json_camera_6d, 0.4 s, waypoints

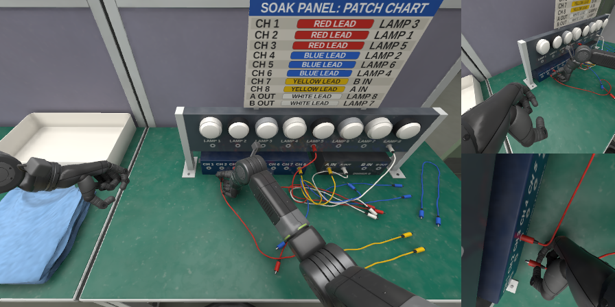R -43 98 794, -80 0 60, 47 63 62, 1, tips 18 35 106, 20 56 108, 6 45 62, -10 44 55, -23 42 51. L -273 105 526, 46 74 49, -32 65 -69, 13, tips 17 -27 106, 18 -66 108, 6 -43 75, -10 -40 66, -22 -39 60. Base. Head 0 47. Camera 1485, 0 -68 -73
{"right": {"position": [-0.043, 0.098, 0.794], "rotation": [0.378, -0.780, 0.499, 0.469, 0.626, 0.623], "gripper": 0.001, "thumb": [0.018, 0.035, 0.106], "index": [0.020, 0.056, 0.108], "middle": [0.006, 0.045, 0.062], "ring": [-0.010, 0.044, 0.055], "little": [-0.023, 0.042, 0.051]}, "left": {"position": [-0.273, 0.105, 0.526], "rotation": [0.831, -0.161, -0.533, -0.317, 0.650, -0.691], "gripper": 0.013, "thumb": [0.017, -0.027, 0.106], "index": [0.018, -0.066, 0.108], "middle": [0.006, -0.043, 0.075], "ring": [-0.010, -0.040, 0.066], "little": [-0.022, -0.039, 0.060]}, "base": [0.000, 0.000, 0.000], "head": [0.001, 0.821]}

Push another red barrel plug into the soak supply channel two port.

{"right": {"position": [-0.043, 0.081, 0.809], "rotation": [0.383, -0.776, 0.501, 0.470, 0.631, 0.618], "gripper": 0.000, "thumb": [0.019, 0.049, 0.099], "index": [0.021, 0.043, 0.100], "middle": [0.006, 0.045, 0.063], "ring": [-0.010, 0.043, 0.056], "little": [-0.022, 0.042, 0.051]}, "left": {"position": [-0.273, 0.105, 0.527], "rotation": [0.831, -0.161, -0.533, -0.317, 0.650, -0.690], "gripper": 0.013, "thumb": [0.017, -0.027, 0.106], "index": [0.018, -0.066, 0.108], "middle": [0.006, -0.043, 0.075], "ring": [-0.010, -0.040, 0.067], "little": [-0.020, -0.039, 0.059]}, "base": [0.000, 0.000, 0.000], "head": [0.000, 0.820]}
